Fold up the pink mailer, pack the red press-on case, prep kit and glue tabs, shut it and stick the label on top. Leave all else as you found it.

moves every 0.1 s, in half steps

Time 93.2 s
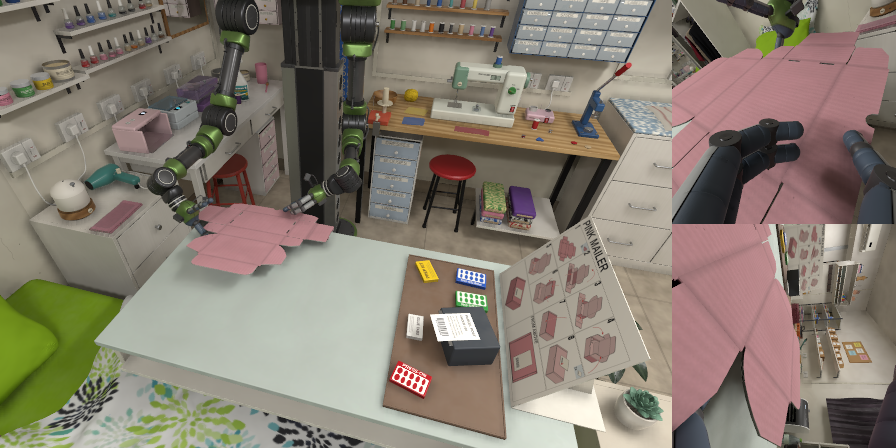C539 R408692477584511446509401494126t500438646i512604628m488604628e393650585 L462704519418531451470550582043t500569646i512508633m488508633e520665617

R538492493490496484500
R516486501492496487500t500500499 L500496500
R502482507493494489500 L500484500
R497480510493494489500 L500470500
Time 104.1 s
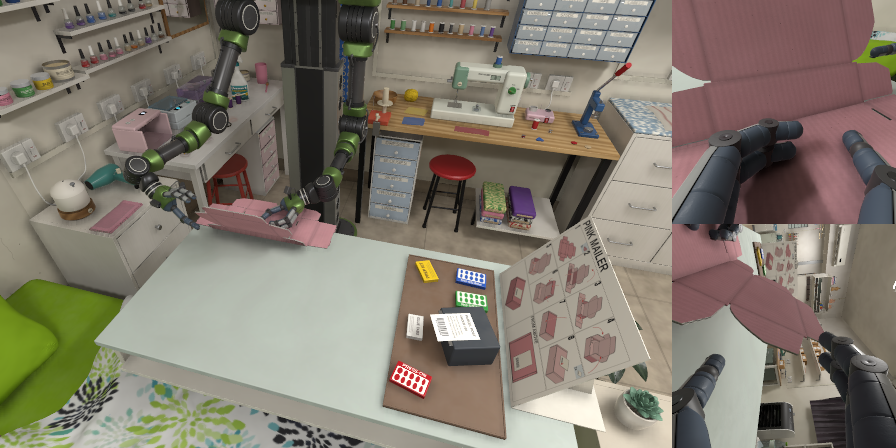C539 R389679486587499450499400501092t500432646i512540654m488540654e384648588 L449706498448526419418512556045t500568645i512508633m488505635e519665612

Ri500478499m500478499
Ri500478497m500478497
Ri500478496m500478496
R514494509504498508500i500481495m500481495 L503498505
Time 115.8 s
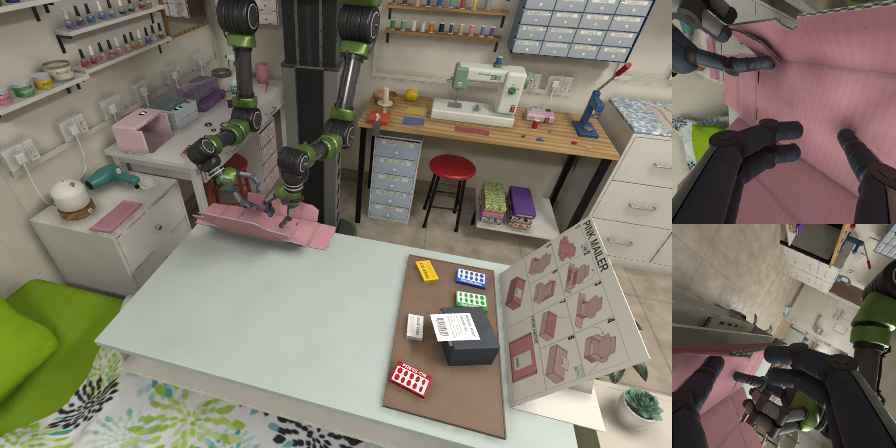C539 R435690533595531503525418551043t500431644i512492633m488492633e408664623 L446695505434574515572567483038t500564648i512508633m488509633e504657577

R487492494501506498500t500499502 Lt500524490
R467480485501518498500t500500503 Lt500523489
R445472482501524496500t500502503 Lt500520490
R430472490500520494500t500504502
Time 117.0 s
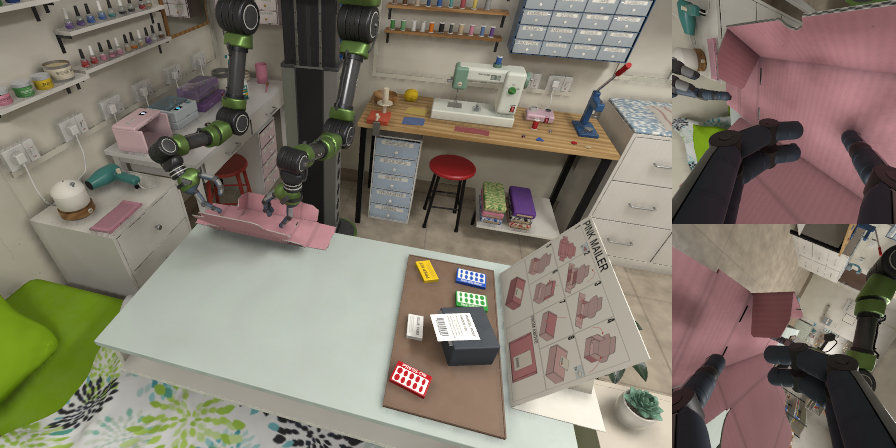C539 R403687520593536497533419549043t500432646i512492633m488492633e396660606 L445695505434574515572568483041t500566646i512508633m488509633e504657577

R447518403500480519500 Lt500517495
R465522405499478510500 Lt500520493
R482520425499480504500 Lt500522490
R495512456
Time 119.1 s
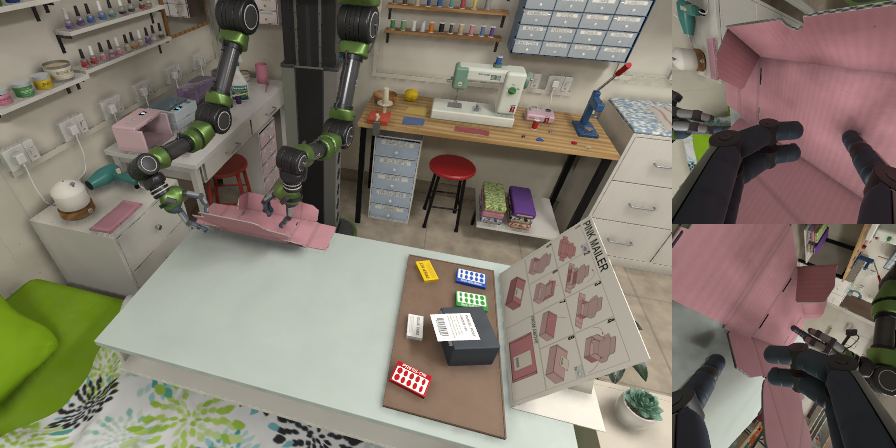C539 R398692502590542511530421554043t500432646i512492633m488492633e388648584 L445695505434574515572568483042t500568645i512508633m488509633e504657577

R548486526500502500500 Lt500524489
R542478541500510500500
R542474547500518500500 Lt500521491
R551474544501522498500 Lt500519493
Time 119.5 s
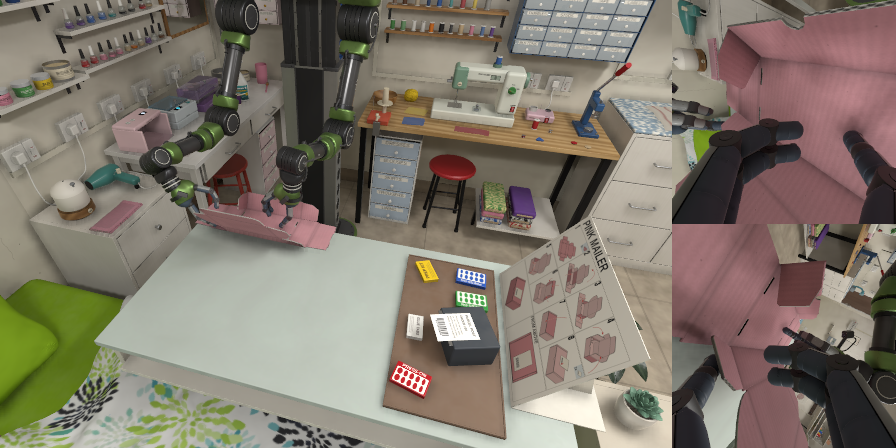C539 R405689508590543506533422552044t500431645i512492633m488492633e394654593 L444695505434573515571568483043t500568645i512508633m488509633e504657577

R562478536501524498500 Lt500517494
R571486522501522498500t500503501 Lt500514496
R572494510501518498500t500504501 Lt500514496
R571504493501512498500t500505502
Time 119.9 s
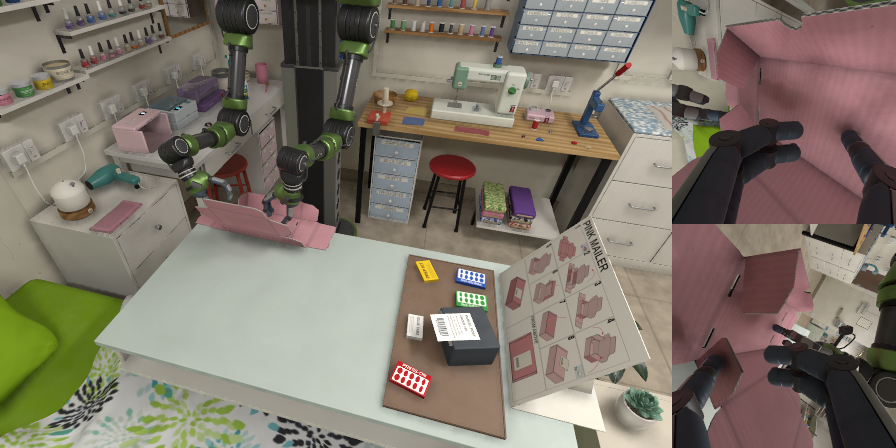C539 R416686513590542494540421547043t500431645i512492633m488492633e401660605 L445695505434574515572568483041t500566646i512508633m488509633e504657577

R567510481 Lt500518494
R557516472 Lt500520492
R546518466t500499500 Lt500523490
R532520464t500496499 Lt500524489
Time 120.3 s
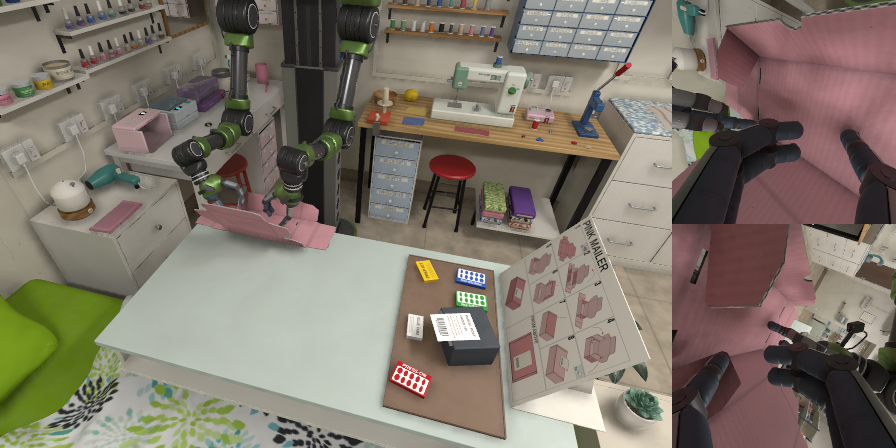C539 R426688509590542492541421546040t500435647i512492633m488492633e404660604 L445695505434574515572568483041t500566647i512508633m488509633e504657577

R523518467t500493497 Lt500522489
R514512477t500492496 Lt500520490
Rt500493496 Lt500519490
Rt500496498 Lt500521490
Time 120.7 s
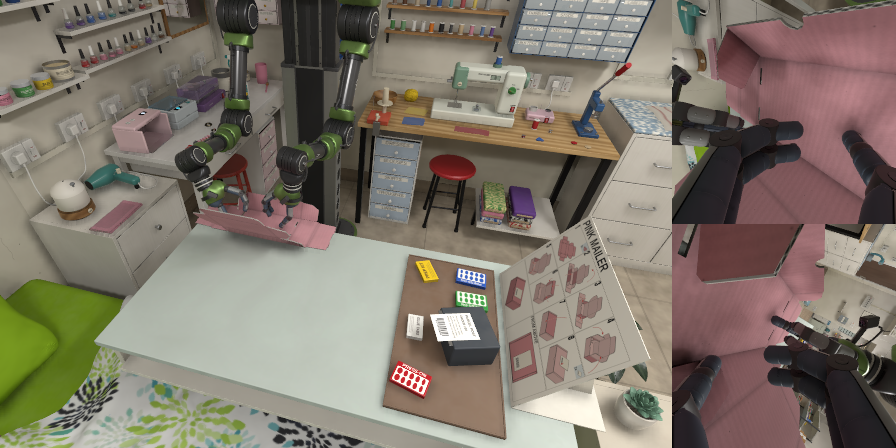C539 R429691505591541492540421546047t500428644i512492633m488492633e404659601 L445695505434574515572568483042t500567645i512508633m488509633e504657577

R499498502t500501500 Lt500522490
R483488522t500505503 Lt500521492
R463476543t500509504 Lt500517495
R441474548t500511505 Lt500513497
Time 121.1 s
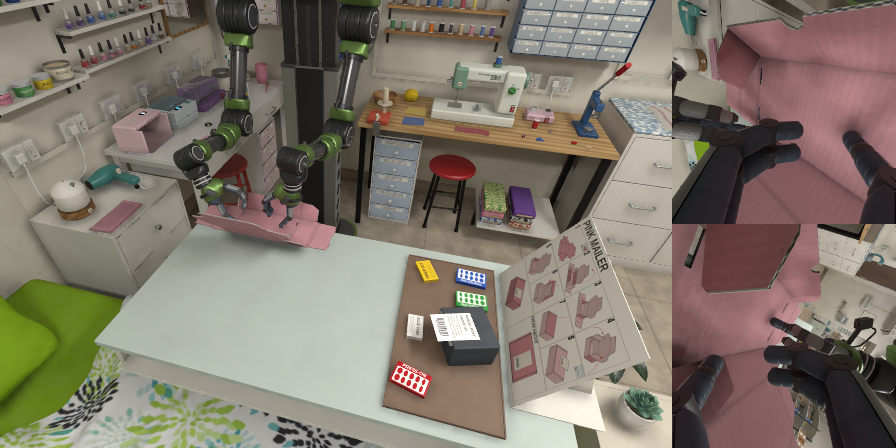C539 R426689507591542492541421546043t500432646i512492633m488492633e404660604 L445695505434573515571568483042t500567645i512508633m488509633e504657577

R427478540499496502500t500509504 Lt500511498
R421490530492488506500t500499500 Lt500512497
R423502524479478514500t500495498 Lt500515496
R433512531455472528500t500493497 Lt500519493
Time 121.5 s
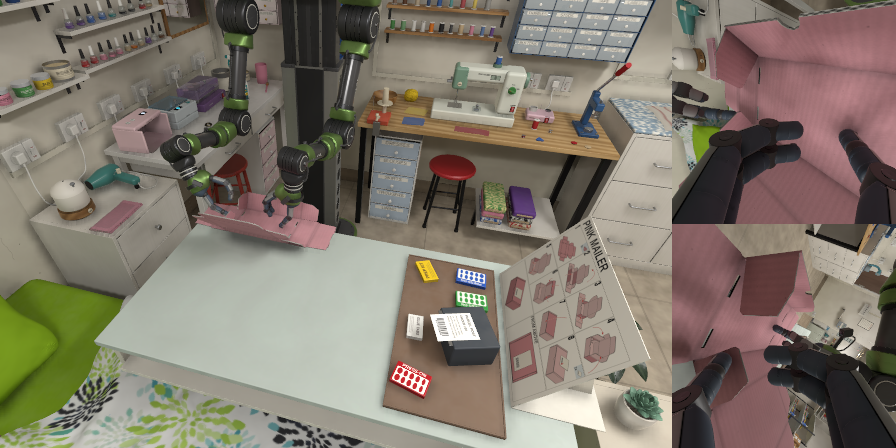C539 R413686514589544495540425552039t500436648i512492633m488492633e401660606 L445695505434574515572568483039t500565647i512508633m488509633e504657577

R442518543432470541500 Lt500522491
R451524556415470550500 Lt500524489
R456524558412472552500 Lt500522489
R470518541435482538500 Lt500520490
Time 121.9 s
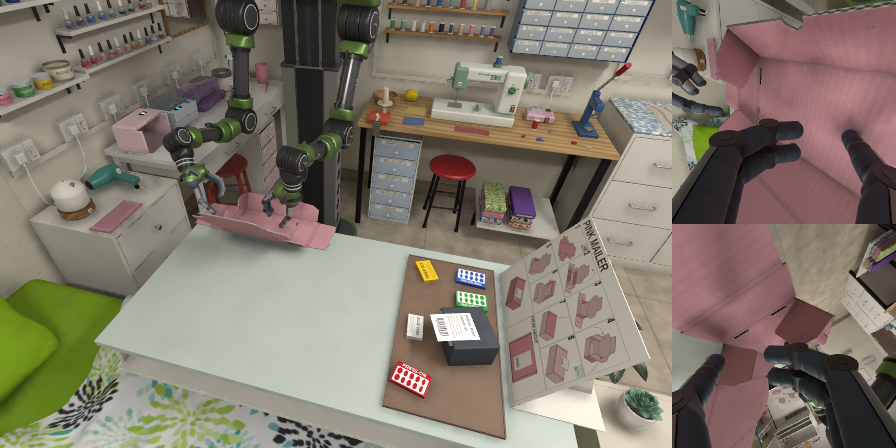C539 R403690522577562485543467584043t500432646i512492633m488492633e405664621 L445695505434574515572568483042t500568646i512508633m488509633e504657577

Lt500521490
Lt500521490
Lt500522490
Lt500522491
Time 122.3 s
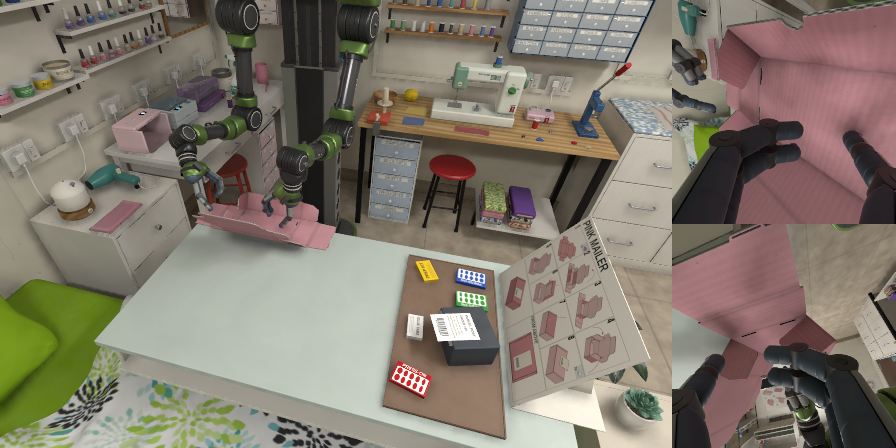C539 R401692524572566478542484590043t500432646i512492633m488492633e408665627 L445695505434573515571568483042t500568645i512508633m488509633e504657577

Lt500518494
Rt500489497i500514509m500514509 Lt500515495
Rt500482494i500517510m500517510 Lt500514496
Rt500478489i500518509m500518509 Lt500514496
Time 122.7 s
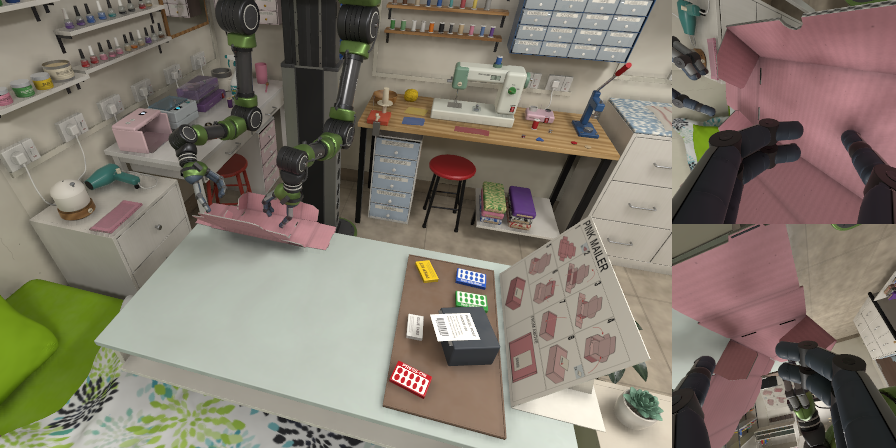C539 R401692524572566479542484590068t500419642i512504641m488504641e408665627 L445695505434574515572568483041t500566646i512508633m488509633e504657577

Rt500479488i500519507m500519507
Rt500483488i500520506m500520506 Lt500518494
Rt500488491i500520505m500520505 Lt500520492
Rt500493493i500521503m500521503 Lt500523490
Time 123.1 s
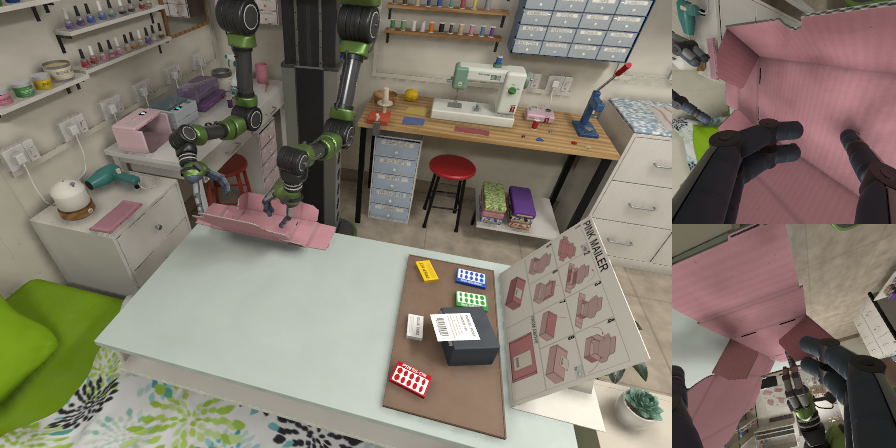C539 R401692524572566479542484590110t500399629i512526648m488526648e408665627 L445695505434574515572568483041t500566647i512508633m488509633e504657577

Rt500496496i500521502m500521502 Lt500523489
Ri500521500m500521500 Lt500521489
Ri500522499m500522499 Lt500520490
Ri500522498m500522498 Lt500521489
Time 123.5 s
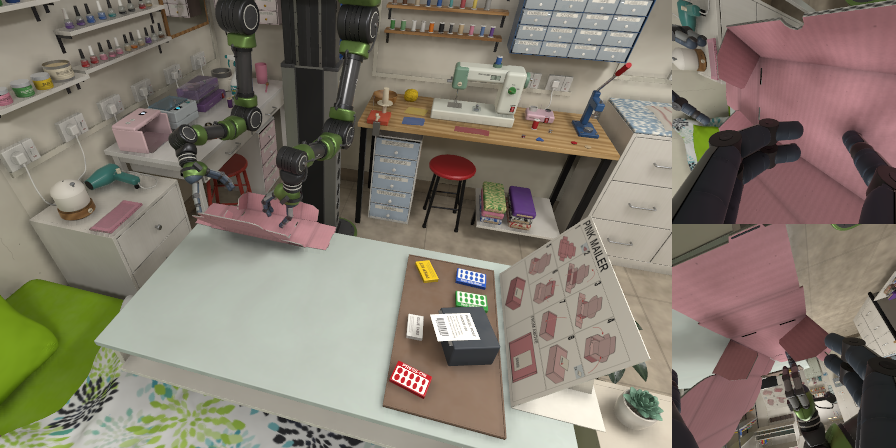C539 R401692524572566479542484589126t500397626i512552649m488552649e408665627 L445695505434573515571568483042t500568645i512508633m488509633e504657577

Ri500522496m500522496 Lt500522490
Ri500521494m500520495 Lt500521492
Ri500518494m500516495 Lt500516495
R504502499i500513496m500512497 Lt500511498
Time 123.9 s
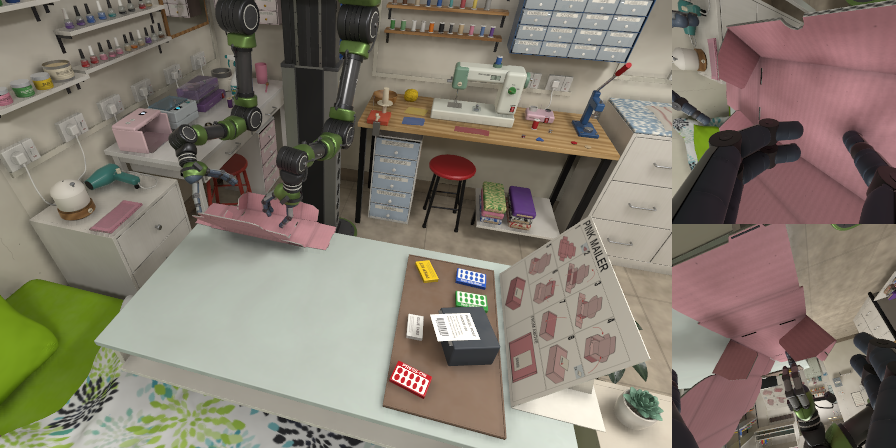C539 R401692524572566479542484590126t500396626i512576643m488575644e408665627 L445695505434573515571568483042t500567645i512508633m488509633e504657577

R521518498500498500500i500509497m500509497 Lt500510498
R542534499i500507498m500507498 Lt500509499
R556542497i500507497m500507497 Lt500512497
R561542494i500507497m500507497 Lt500516495
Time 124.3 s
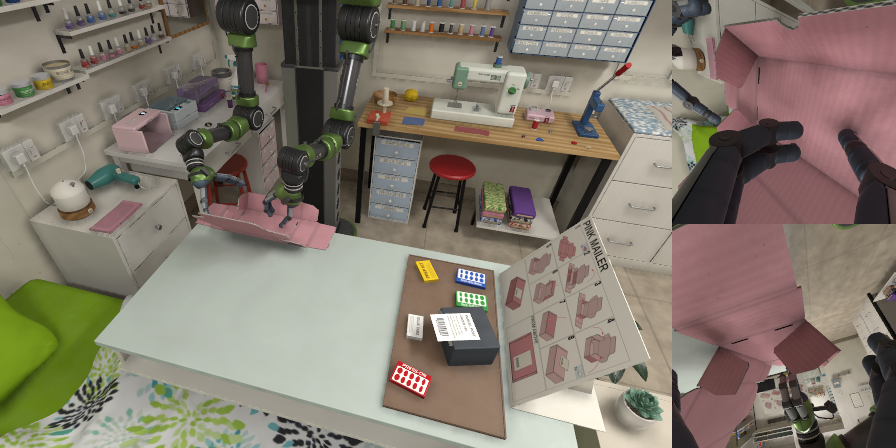C539 R408697524572566479541484590126t500396626i512585640m488584641e409665629 L446695505434574515572567483039t500564648i512508633m488509633e504657577

R555536486i500507497m500506497 Lt500520492
R550532482m500505498 Lt500523490
R537522476i500505497 Lt500525488
R526514471499498502500m500502499
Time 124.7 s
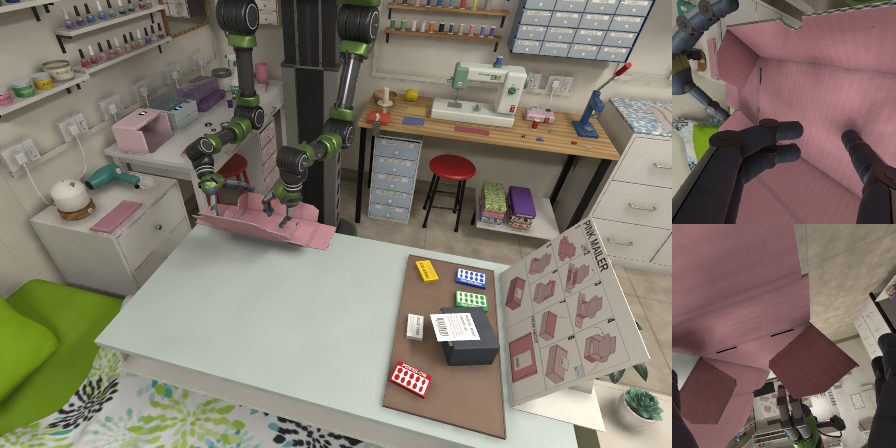C539 R416702521572566479541484590126t500396626i512592637m488590638e410665630 L445695505434574515572568483042t500568646i512508633m488509633e504657577

R513504464i500502499 Lt500524488
R504498461500496500500 Lt500525488
R501494463500492500500
R501494463500488500500 Lt500523490
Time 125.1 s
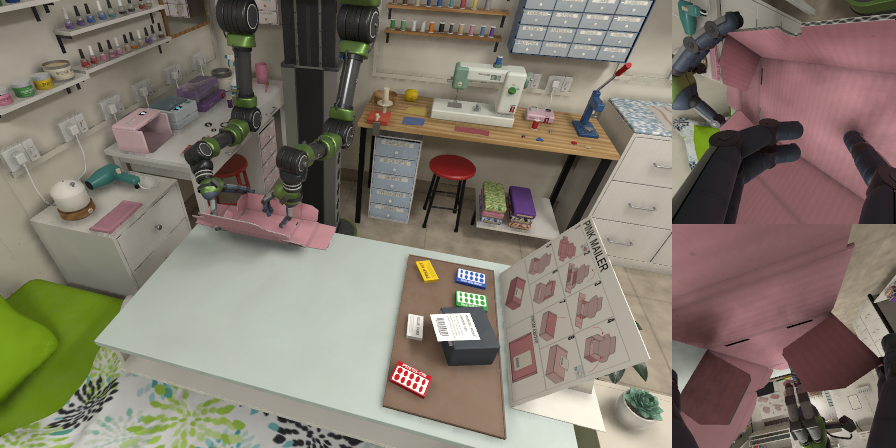C539 R417702515573566482537484591126t500396626i512594636m488592637e408665624 L444695505434573515571568483043t500569645i512508633m488509633e504657577

R507496466500484500500m500498502 Lt500520492
R508498467500480500500m500496503 Lt500518493
R507498477m500493505 Lt500517494
Rm500489507 Lt500516495
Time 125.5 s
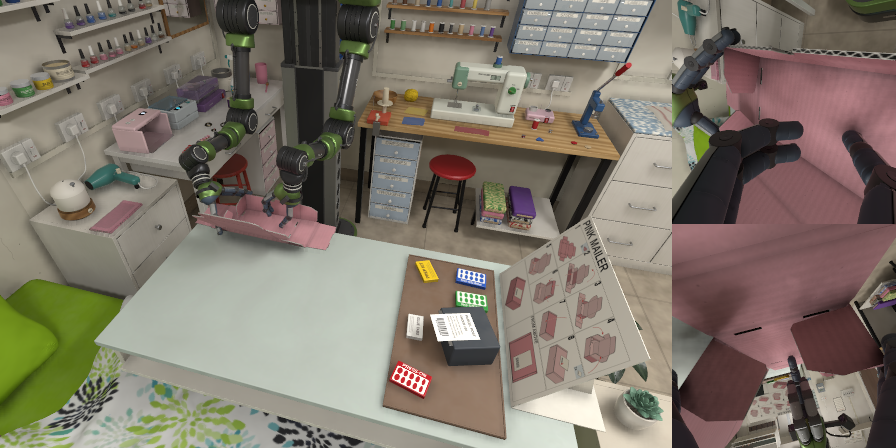C539 R418701510575566489528483595126t500396626i512594636m488593637e406663616 L445695505434573515571568483042t500567646i512508633m488509633e504657577

R503502497497498501500m500487508 Lt500516495
Rm500486508 Lt500518493
Rm500489506 Lt500520492
Rm500493503 Lt500522490
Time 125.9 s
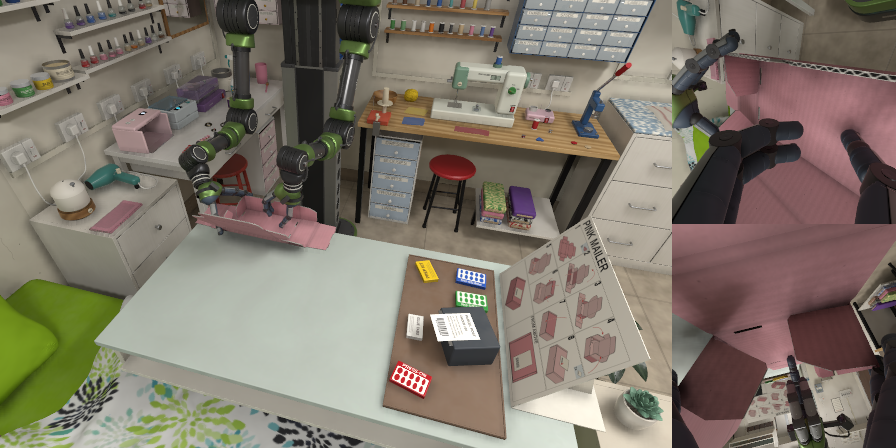C539 R418701510575566489527484595126t500396626i512594636m488586641e405663615 L445695505434574515572568483041t500567647i512508633m488509633e504657577

Rt500512510i500497502m500496502 Lt500522489
Rt500527518i500495503m500499500 Lt500521490
R501502498t500528517 Lt500520490
R503502499500500500500t500529515 Lt500522490
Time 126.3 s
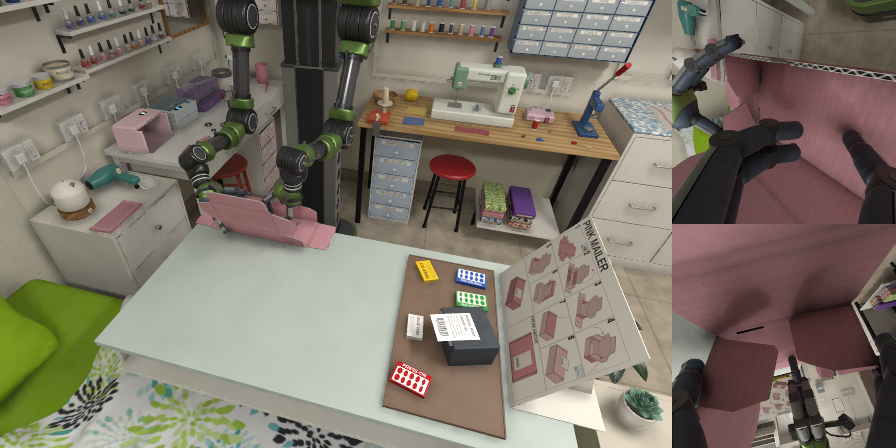C539 R417701510574566488529485595126t500418641i512589639m488588639e406663616 L445695505434574515572568483042t500568645i512508633m488509633e504657577

Rt500531511m500497502 Lt500522490
Rt500531508m500496503 Lt500523490
Rm500494505 Lt500521492
Rm500491506 Lt500518494
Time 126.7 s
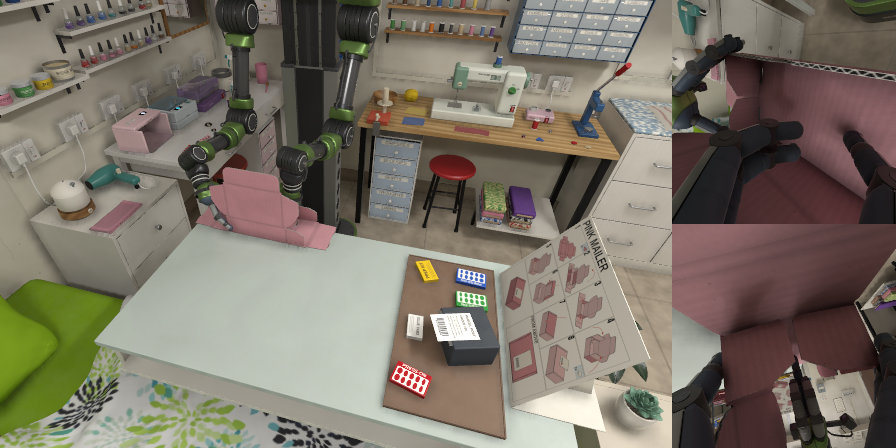C539 R417701509574566488529485595126t500437648i512589639m488591638e405663615 L445695505434574515572568483043t500568645i512508633m488509633e504657577

Rm500486508 Lt500516495
hold
Lt500518493
Lt500520492
Rm500487507 Lt500521491
Lt500523490
Lt500524489
L504508501t500525488
L506478502498500512500t500524488
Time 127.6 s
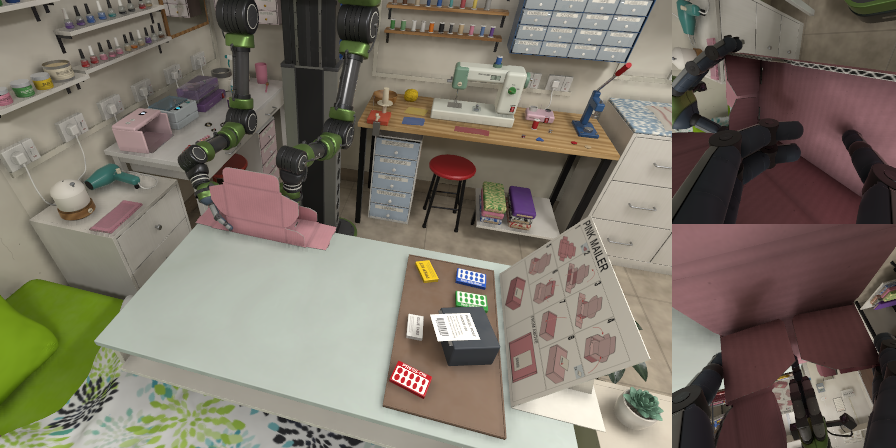C539 R417701510575566489529484594126t500437648i512589639m488590639e405663615 L445695505434574515572568483043t500569646i512508633m488509633e504657577

L508446502491496520500
L511414506478490537500t500513492
R509502505 L512388508464484554500t500491504
R516502503 L513376511454480565500t500482509
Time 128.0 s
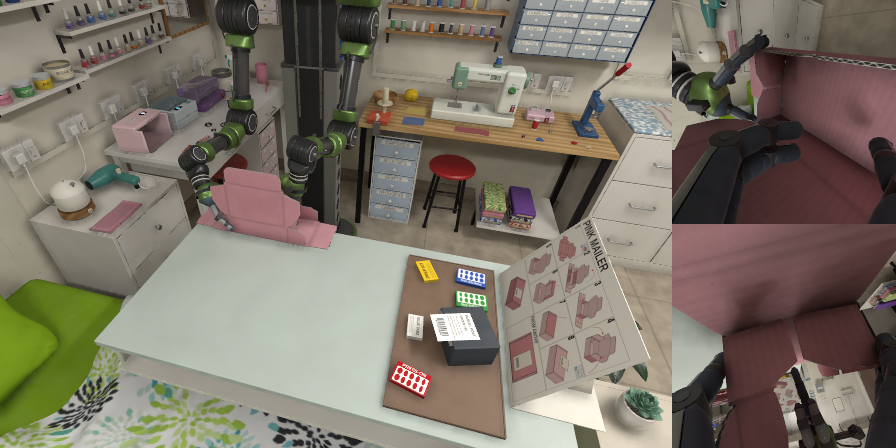C539 R418701509575566489528484595126t500439648i512589639m488592638e406663615 L446683505422562505560577479062t500587636i512508633m488509633e508660583

R524502497 L514366509450476570500t500482509
R528500492500498500500 L512362508448476572500
R526502490 L511378506455478563500
R517504493 L509420505470486543500t500497501
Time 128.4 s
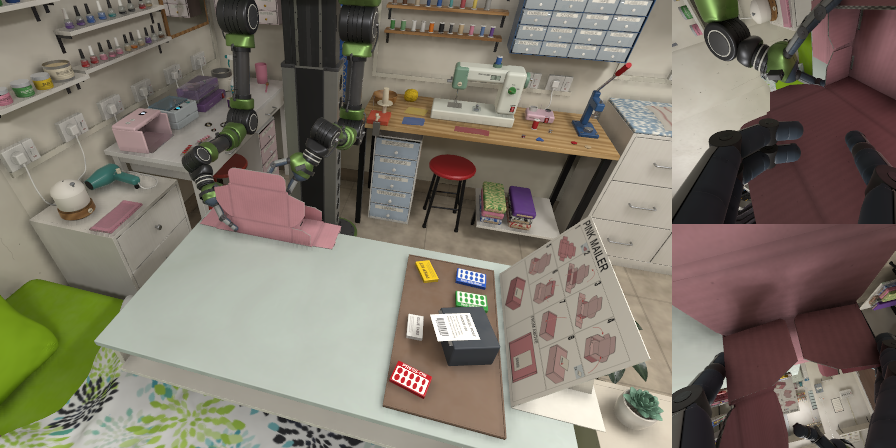C539 R422701508575566490527484595126t500439649i512589639m488592638e406663615 L447660506405525480532586460045t500570645i512508633m488509633e516664600

hold
R504506501i500498501
R503508503i500497502
Ri500496503
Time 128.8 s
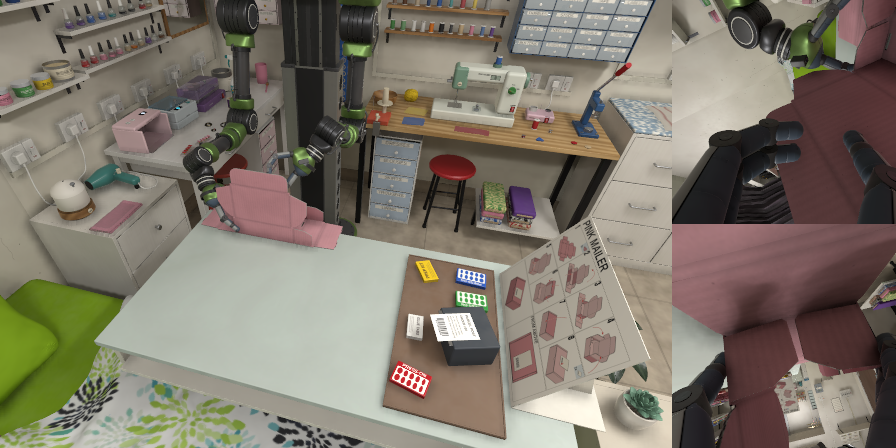C539 R422701508575566489527484595126t500440649i512590638m488592637e406663614 L448655506404515476525586456043t500568645i512508633m488509633e517665604

R503508503i500495504m500484509
Ri500494504
Ri500492505
hold
L500498500
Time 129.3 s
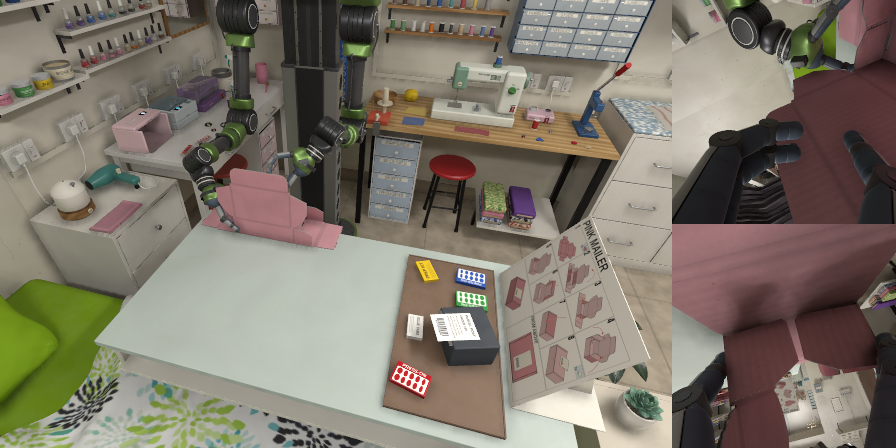C539 R422701508575566490527484595126t500440649i512590639m488592637e406663614 L448655506404515476525586456043t500568645i512508633m488509633e517665604

L495494484501498498500
L487488462499496497500
L482486444499496496500
L480488437499496496500
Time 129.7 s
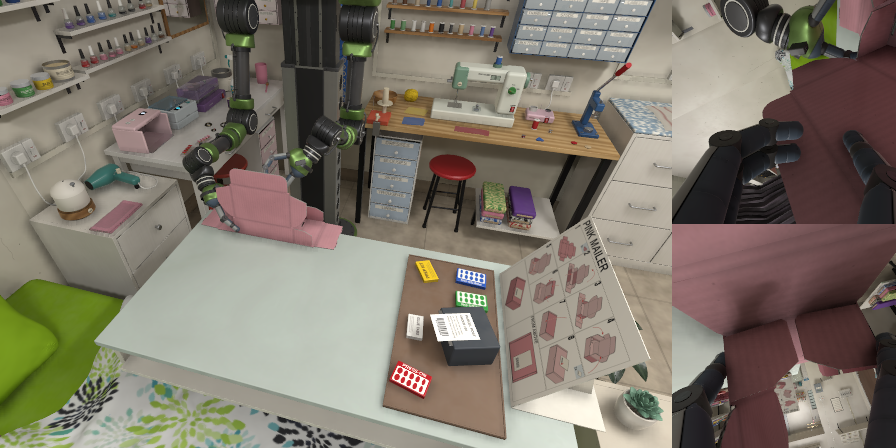C539 R422701508575566490527484595126t500440649i512590639m488592637e406663614 L445653499405517474527586456043t500568645i512508633m488509633e515664599

Ri500498500 L483496436
Ri500501498 L484502438
Ri500502497 L485508441
Ri500499500 L486512445t500501500
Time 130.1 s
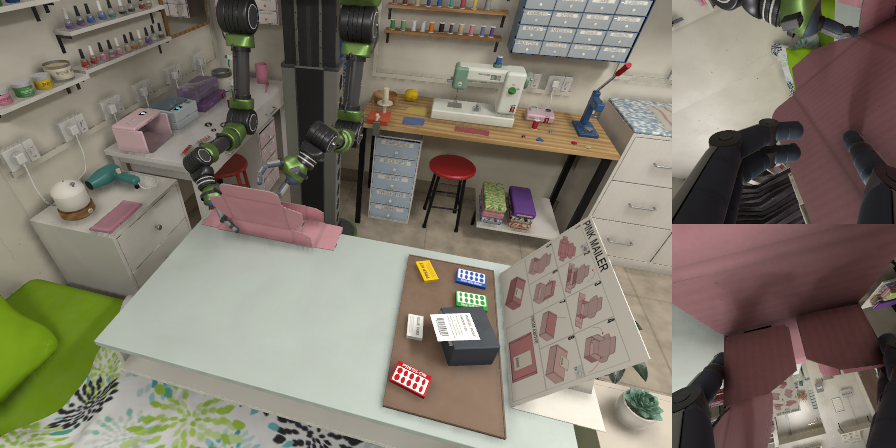C539 R422701507575566489528484595126t500438648i512591637m488594636e406663614 L443654488405518473528586457043t500568646i512508633m488509633e513662589

Ri500496502 L489510461
Ri500494505 L495506482
L506496521t500502500
L519488560
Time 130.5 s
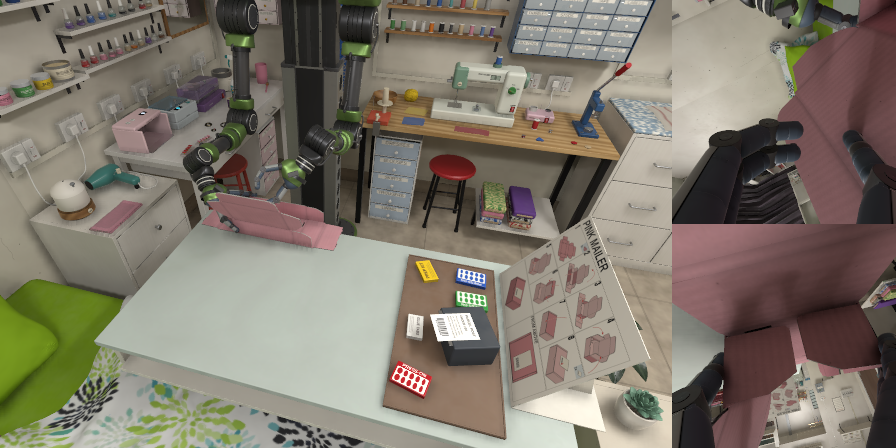C539 R422701507575566489528484595126t500438648i512591638m488594636e406663614 L442654486405518473528585457043t500568646i512508633m488509633e512661585

Ri500498502 L537492583500504500500t500502499
Ri500496502 L554502587503510499500
Ri500495502 L578522579506520494500t500502498
Ri500496502 L598540573509530490500t500500499
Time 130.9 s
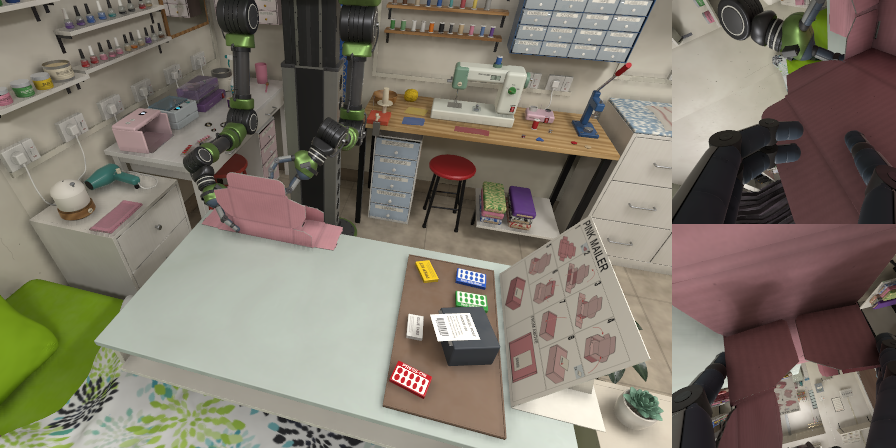C539 R422701508575566489527484595126t500440649i512589639m488593637e406663614 L452656501404520480527586457045t500570645i512508633m488509633e516664596

Ri500494502 L617554573512536489500t500499500
Ri500494503 L627558574512540489500
Ri500494504m501484509 L631562577512540487500t500499501
L629564575512542487500
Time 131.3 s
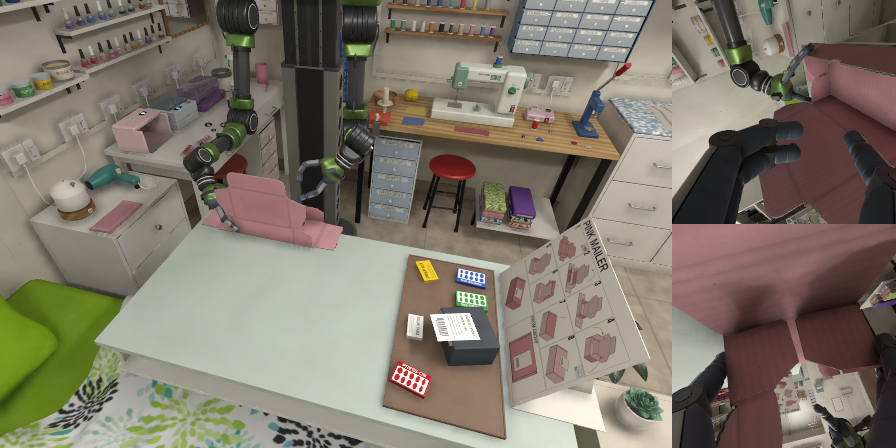C539 R423701508575566489528484595126t500440649i512589639m488593637e406663614 L473666514404528503524587457044t500569645i512508633m488509633e519664601

L621570568513542492500
L613576559510542495500
L596588541504546501500
L579596521495548509500
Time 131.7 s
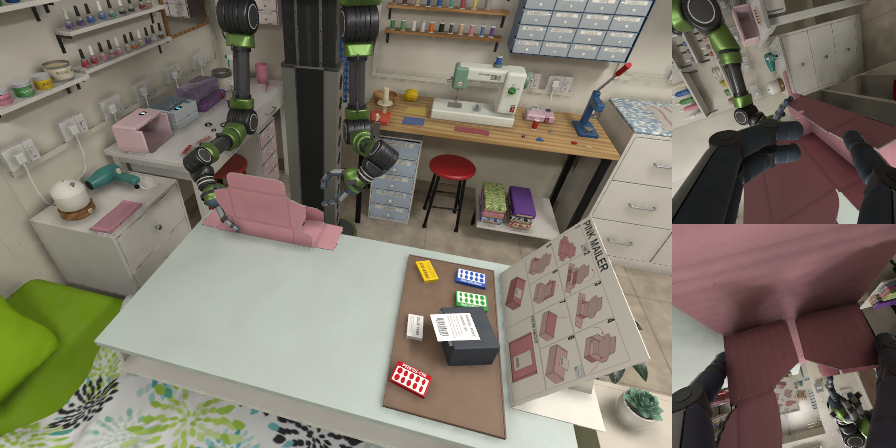C539 R422701508575566490527484595126t500440649i512589639m488592637e406663614 L492680523408529528514589456043t500569645i512508633m488509633e522664599

L550576508492540512500
L527542502
hold
hold
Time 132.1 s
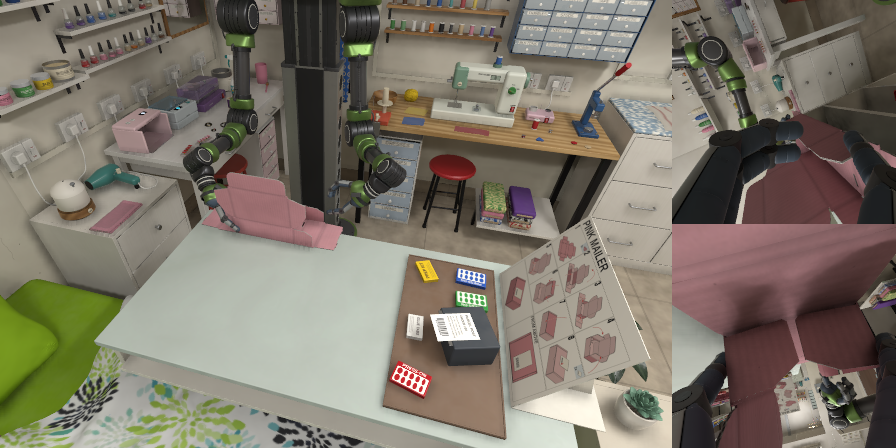C539 R422701508575566490527484595126t500440649i512589639m488592637e406663614 L497687524412525539504588452043t500569645i512508633m488509633e524663594

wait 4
L498500499
hold
hold
hold
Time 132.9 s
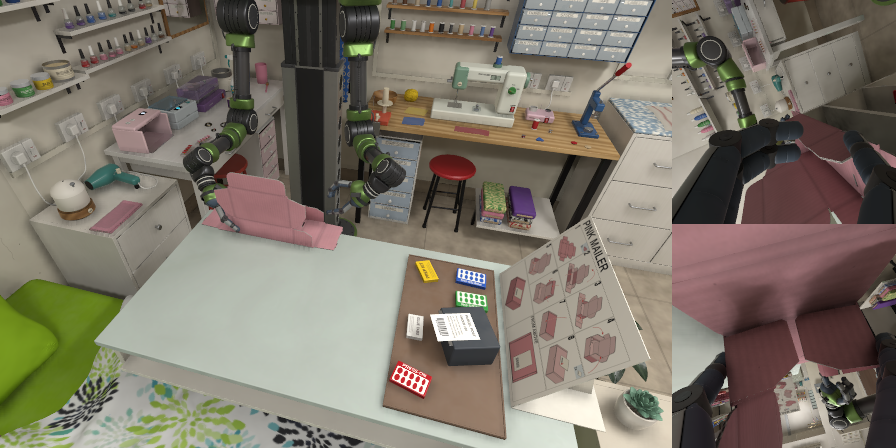C539 R422701508575566490527484595126t500440649i512589639m488592637e406663614 L497687524412526539504588452043t500569645i512508633m488509633e524663594

L476504497500502500500
L452508491
L445508474
L453506456
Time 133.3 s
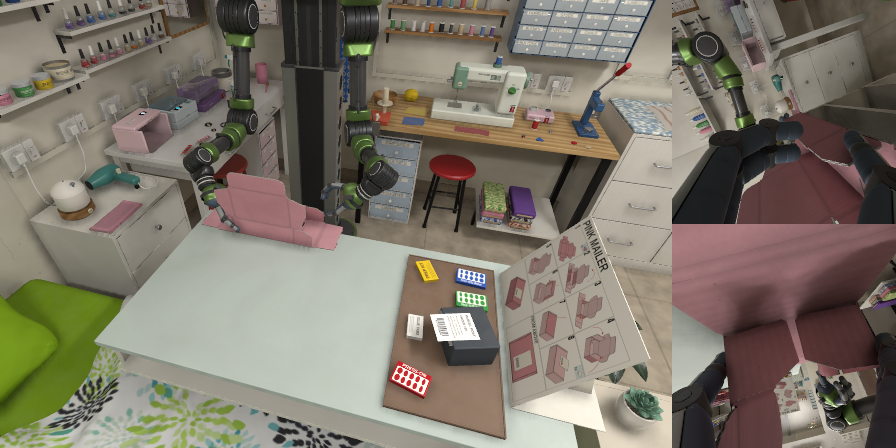C539 R422701508575566490527484595126t500440649i512589639m488592637e406663614 L490688521412525540503588452043t500569645i512508633m488509633e523663593

L457502442
L453502443
L441500454
L431500472
